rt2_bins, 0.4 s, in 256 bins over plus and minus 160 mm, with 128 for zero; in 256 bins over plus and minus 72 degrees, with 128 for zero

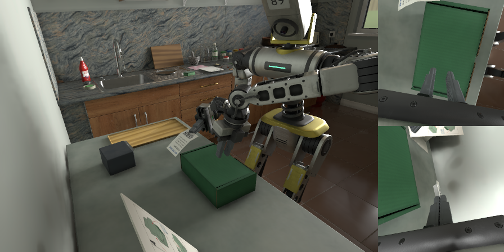R 467 -97 161, 94 28 -21, 23 -2 97, 0. L 466 66 141, 9 -25 -96, -98 15 -13, 23. Base. Camera 924 536 549, -52 -74 -42, -80 59 -6

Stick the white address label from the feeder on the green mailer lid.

0 113 157 128 128 128 127 255 135 128 129 130 130 129 210 128 128 128
